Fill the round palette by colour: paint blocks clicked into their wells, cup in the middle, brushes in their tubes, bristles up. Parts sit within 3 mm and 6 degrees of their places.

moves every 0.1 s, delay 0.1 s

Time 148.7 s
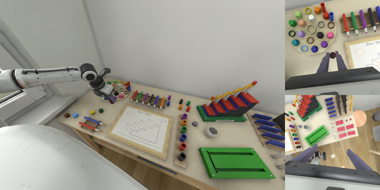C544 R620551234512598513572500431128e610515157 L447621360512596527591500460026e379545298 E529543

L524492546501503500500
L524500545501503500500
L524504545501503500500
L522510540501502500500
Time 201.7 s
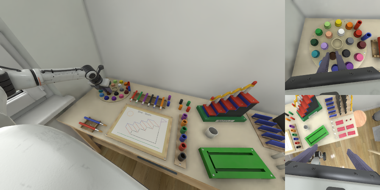C544 R620551234512599513572500431128e610515157 L429631392507590544599499486026e384547303 E529543

hold
hold
hold
L501497501
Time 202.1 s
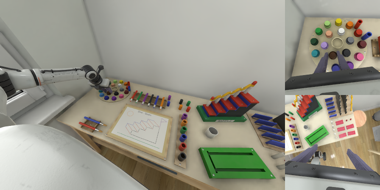C544 R620551234512598513572500431128e610515157 L429631391507590543599500486037e384547303 E529543

L501492501
L500489501
L500491502
L501495503
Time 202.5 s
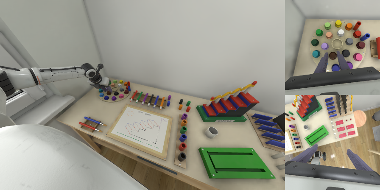C544 R620551234512599513572500431128e610515157 L429629391507590543599500486037e383547303 E529543

hold
hold
hold
L500500500500500500463
hold
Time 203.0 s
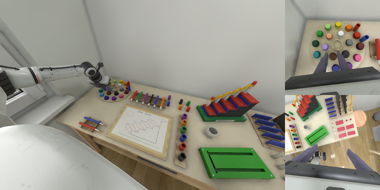C544 R620551234512599513572500431128e610515157 L429627392507590543599499486037e384547303 E529543

hold
hold
hold
hold
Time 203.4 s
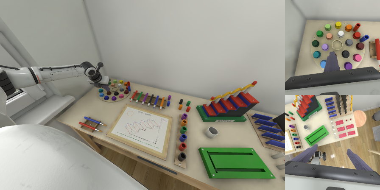C544 R620551234512599513572500431128e610515157 L429627392507590543599499486000e384547303 E529543

L500503500
L500507500
L500512500
L500515500
L500521499
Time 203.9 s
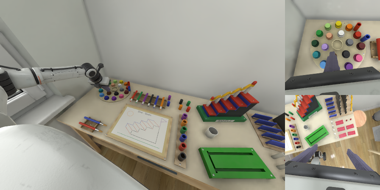C544 R620551234512598513572500431128e610516157 L429629393507590544599499486000e384547304 E529543

L500526498499500501500
L500529498
hold
L500522499
